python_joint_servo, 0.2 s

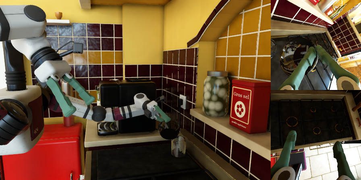R joints 43 135 125 -61 81 58, 295 -298 1297, 57 -22 -79, -36 -93 0, 100. L joints 58 18 43 -96 67 -4, 656 45 1121, 41 -86 -30, -24 -42 87, 1. Torso joints 793. Camera 334 -797 1409, 20 97 -16, 98 -20 0
right.servo_j([0.752, 2.357, 2.185, -1.070, 1.408, 1.014])
right.gripper.move(0.100)
left.servo_j([1.010, 0.311, 0.749, -1.683, 1.170, -0.068])
left.gripper.move(0.001)
torso.move(0.793)

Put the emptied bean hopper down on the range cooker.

right.servo_j([0.753, 2.356, 2.185, -1.070, 1.409, 1.015])
left.servo_j([1.013, 0.303, 0.827, -1.839, 1.265, -0.117])
left.gripper.move(0.000)
